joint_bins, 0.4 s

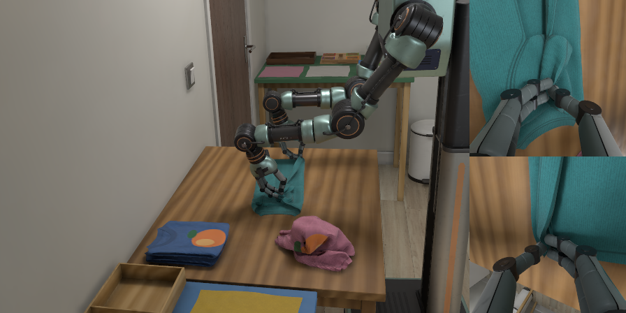R joints 16 -7 74 -3 -112 2, 415 -178 30, -38 4 -93, 93 1 -38, 0, tips 0 -9 146, 12 3 147, -12 5 147. L joints 29 -6 55 6 -106 -5, 472 140 34, -38 -16 -91, -91 20 35, 0, tips 0 8 146, 12 -1 146, -12 -5 146. Torso joints 826. Base. Camera 360 1738 861, 14 -91 -39, -99 -12 -7

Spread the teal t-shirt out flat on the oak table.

127 127 130 127 128 128 0 128 128 128 128 128 128 128 128 128 124 128 134 128 128 130 0 128 128 128 128 128 128 128 128 128 128 128 128 128
